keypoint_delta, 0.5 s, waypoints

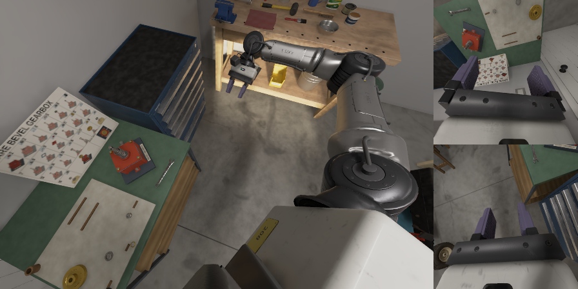R 75 475 423, -37 68 -64, -87 0 50, 44. L -510 195 -104, 0 100 0, -71 0 -71, 94. Base. Head -45 68. Camera 1628, 0 93 37, 100 0 0

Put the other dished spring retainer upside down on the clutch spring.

R500500500500500501500500500 L500500500500500500500500500 B483492403
